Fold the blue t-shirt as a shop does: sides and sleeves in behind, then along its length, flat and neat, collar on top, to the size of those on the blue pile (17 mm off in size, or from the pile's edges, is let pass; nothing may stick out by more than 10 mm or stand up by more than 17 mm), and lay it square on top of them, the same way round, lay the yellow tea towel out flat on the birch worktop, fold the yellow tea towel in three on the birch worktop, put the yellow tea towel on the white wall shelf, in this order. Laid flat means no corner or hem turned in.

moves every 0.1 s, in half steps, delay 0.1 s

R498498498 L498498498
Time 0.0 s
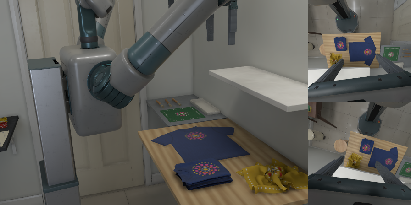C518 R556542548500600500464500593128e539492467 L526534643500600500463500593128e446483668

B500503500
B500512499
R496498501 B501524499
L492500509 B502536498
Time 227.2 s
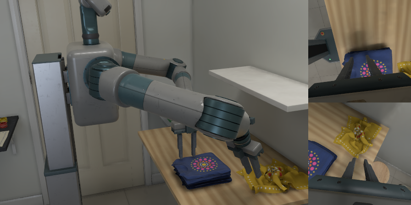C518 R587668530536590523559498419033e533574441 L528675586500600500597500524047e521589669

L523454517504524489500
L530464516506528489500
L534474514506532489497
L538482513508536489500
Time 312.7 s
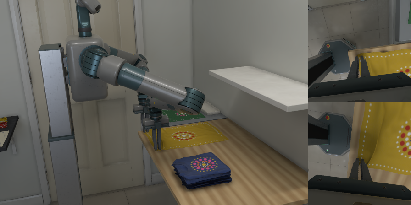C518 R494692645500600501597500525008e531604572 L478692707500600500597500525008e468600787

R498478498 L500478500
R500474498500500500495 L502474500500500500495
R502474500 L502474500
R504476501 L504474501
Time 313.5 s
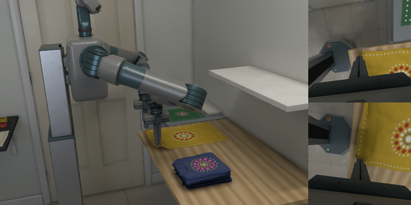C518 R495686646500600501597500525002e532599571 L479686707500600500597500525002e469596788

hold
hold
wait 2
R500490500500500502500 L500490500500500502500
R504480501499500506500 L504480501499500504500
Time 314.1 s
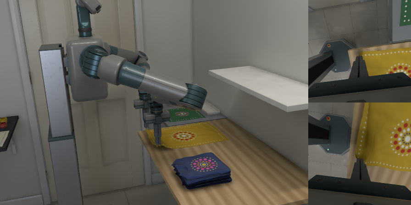C518 R495685645500600501597500525002e532599571 L479685707500600500597500525002e469596788

R508468501499500508500 L508468503499500506500
R512464502496500509500 L511464504499500508500
R516460503496500509500 L515460505498500510500
R520458504496500511500 L521458506498502512500
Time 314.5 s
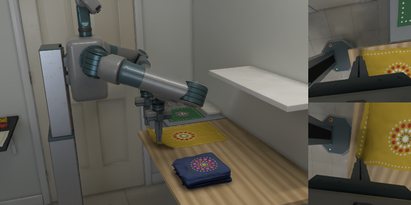C518 R497681646496600500597504525002e533596571 L480681708497600499597503525002e470592789

R526456505495502513500 L527454509497500514500
R529456505495500515500 L533454510497500516500
R539454509497500518500e509458498 L539454511495500517500
R546456513497500518500e509456504 L546456513494500519500
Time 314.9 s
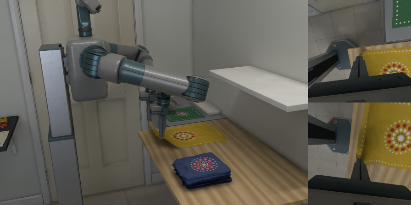C518 R501674647489599497596511525002e535589570 L485674709489599498596511525002e471586790

R554460514495500517500e509464506 L552462514494500519500
R558468515495500517500e508472512 L558468515495500517500
R562476516495500513500 L562476516498500512500
R564482516 L564480516499500508500e521480486
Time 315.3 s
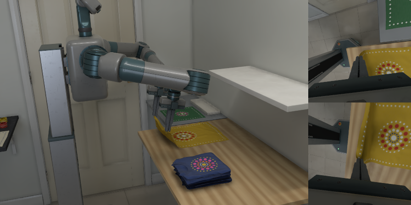C518 R510667649479598495594522525002e536583570 L493667711478597494594522524002e473580789

R564486516499500506500 L564486516499500506500
R562490516 L564490518
R560498515500500500500 L560498517500500498500
R556504515501500494500 L556504515503500494500
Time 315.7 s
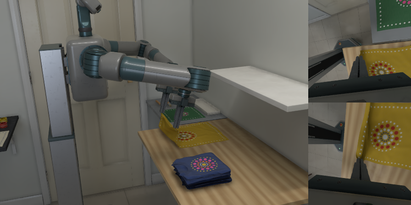C518 R521665652474596494593527524002e537581573 L505665714474596493593527524002e477578787

R550512513502500490500 L550512513504500491500
R544516512502500488500 L544516512504500489500
R541522510502500488500 L541520512502500488500
R535522509502500490500 L535522510502500490500
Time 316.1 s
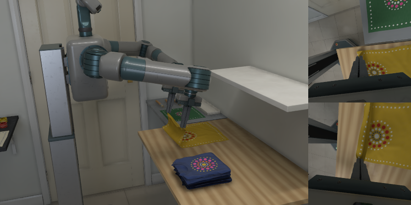C518 R530667654477597494594523524002e538581575 L514666716478597495594523524002e479578785

R531522508501500492500 L531522508501500492500
R525520507501500492500 L523520506503500494500
L516514503
R506506499
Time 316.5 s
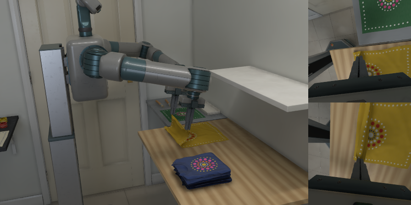C518 R535670655481598495595519525002e538583577 L519670718482598495595519525002e479580784

R500500498 L500500500500500498500
hold
hold
hold
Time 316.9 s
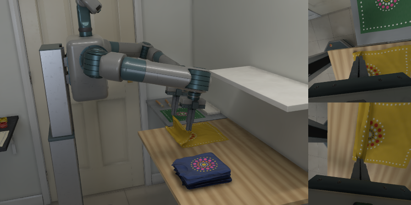C518 R537672656483599496595517525002e538583577 L521671718483599496595517525002e479580783

hold
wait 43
R494496499 L494496499
R489492496500500502500 L489492496500500502500
R481488494 L481488494e502490500
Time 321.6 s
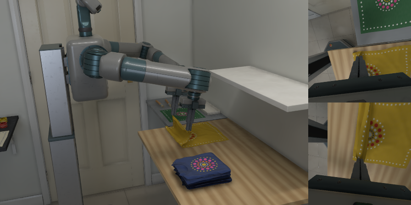C518 R536671656483598496595517525002e538583577 L520671718483599496595517525002e479580784

R477486492 L475486493
R471484491499500504500 L471484493499500504500
R467484490 L467484492
R463486491499500506500 L465486490499500504500
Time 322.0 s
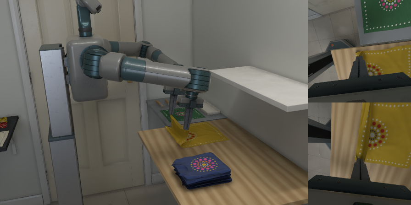C518 R533669655482598495595519525002e537582576 L516669717482598495595519525002e479579785

R461490491 L461490489499500504500
R461492489 L461492489
R461494489 L461494491
R463496489 L463496491
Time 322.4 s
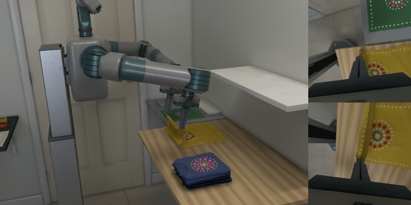C518 R527668653480598495595521525002e537582574 L511668716480598495595520525002e477578786

R467496490 L467498492
R473498493 L473498491
R479498494 L479498492
L487498495
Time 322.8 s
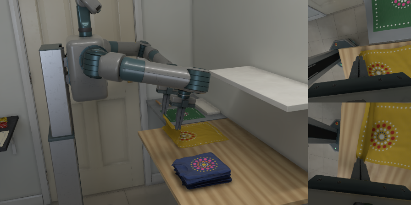C518 R522667652480598495595521525002e537582572 L506667714480598495595521525002e476579787

R492498497
hold
L496498499
hold
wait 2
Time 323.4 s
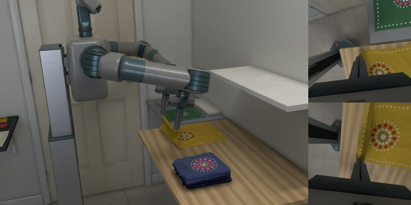C518 R520667652480598495595521525002e537582572 L504667714480598495595521525002e476579788

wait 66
R502502498 L504502501
R508506499 L512504502
R516510501 L520508502
R522512502 L526512503
R524514502e501502506 L530514504
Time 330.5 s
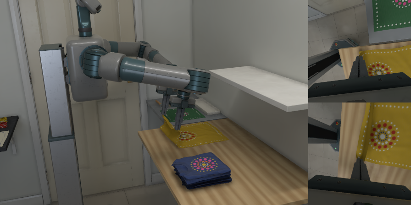C518 R521668652480598495595521525002e537583572 L506668714480598495595521525002e476579787

R528516503e502502513 L532518504
R530518504 L534520504
R532520502500500498500 L536522505
R532522502 L538522505501500496500
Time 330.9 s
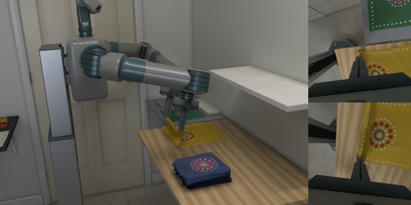C518 R527671652479598495595521525002e537583574 L512671715479598495595521525002e478581785

R532524502501500496500 L538522505
R530524504 L536524505503500494500e515508483
R528524503501500496500 L532524504e518508479
R526522503501500496500 L530522504
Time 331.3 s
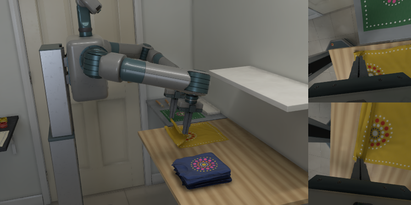C518 R532675653480598495595520525002e537585575 L518675716481598495595520525002e480583782

R524520500501500496500 L526520503501500496500
R520518502 L520516504
R514514501 L516514503
R508508499500500498500
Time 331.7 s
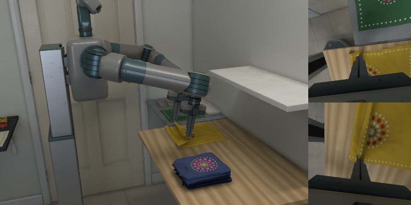C518 R537679653482598496595518525002e537587576 L523679716482598496595518525002e482584780

hold
hold
hold
hold
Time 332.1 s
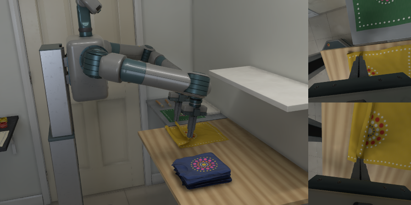C518 R538681653483598496595518525002e536588576 L524680717483598496595518525002e482585779

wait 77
R502502500 L504502501
R508508501500500498500 L508508501500500498500
R514514503 L514514503
R518516503 L516516503
R520518504501500496500 L520520504503500496500
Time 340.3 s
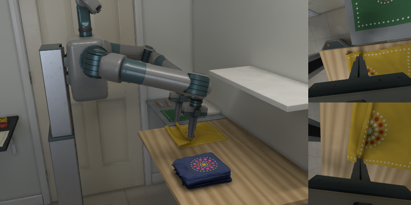C518 R539682654483599496595517525002e536588577 L526682717484599496595517525002e483586779

R520520504 L522520504
R520522504501500496500 L521522506
R518520503501500496500 L521520506501500496500
R516518503 L518516503
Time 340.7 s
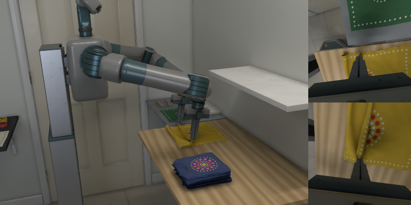C518 R543685654485599496596516525002e536590578 L529685717485599496596516525002e484588777

R514514503501500496518 L516512503501500496518
R510508502 L510508502
R506502501500500498521 L506504501500500498521
R502496502500500498500 L502498500501500496500
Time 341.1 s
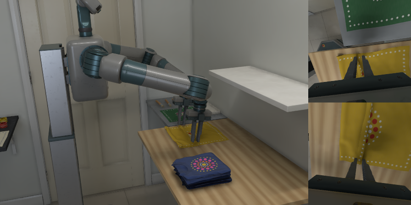C518 R546688655486599497596514525020e536592579 L532688718486599497596514525020e484589775

R502492502501500496508 L502492500501500494508
R504484501504500491500 L504482503504500491500
R504474501505500487500 L504474503505500487500
R504464499505500485500 L504464501505500485500
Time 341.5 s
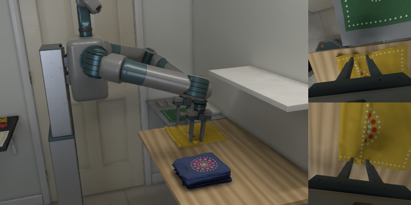C518 R546687655488599497596512525048e536591579 L533687718489599497596511525048e484589776

R502458500505500483500 L504458499503500482500e495470515
R504458501505500483500 L504458501503500482500
R504462503505500483500 L504464501505500485500
R502476500 L502476500504500489500
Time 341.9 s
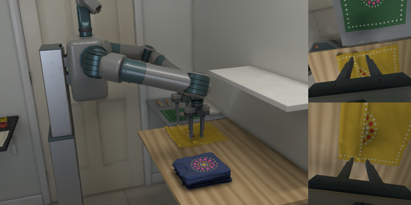C518 R547681655498600500597502525048e536587575 L534681719499600500597501525048e483584779

hold
L498494500
hold
hold
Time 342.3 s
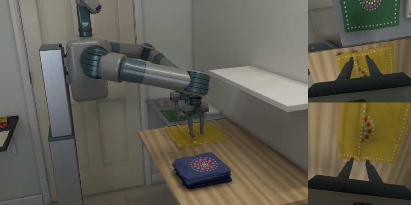C518 R548679656503600501597497525048e537585574 L535678719504600501597496525048e482582780

hold
R493500505 L493500493
R488504512500500498500 L488504486
R480508521 L482508476500500498500
R477512526501500496500 L479512470
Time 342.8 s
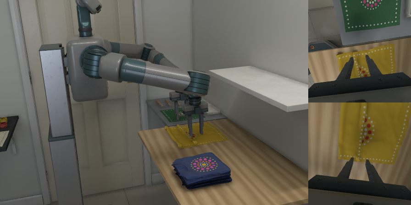C518 R547679657503600502597496525048e537586575 L534679717504600501597496525048e482582780

R474516528 L476516465501502496500
R476520528501500496500 L478520467
R480522523501500496500 L481524472501500496500
R487524516e500514524 L487526481501500496500
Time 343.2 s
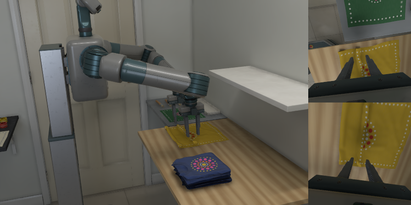C518 R543682662505600502597495525048e537588579 L530682712505600502597494525048e483585779

R492526509501500496500 L492526488501500496500
R495528503 L495528495
R498528500 L496526497500500498500
R498524500502500498500 L500524500
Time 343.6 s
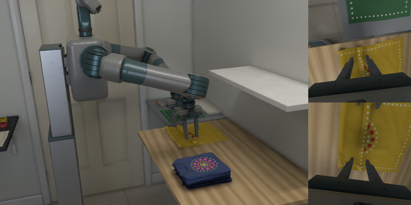C518 R542687663507600502596493525048e537591582 L529687710507600502597493525048e483588777

R500520500 L502520500500500498500
R502516500501500496500 L502516500500500498500
R506508501 L504510501
R508502501 L508502501501500496500
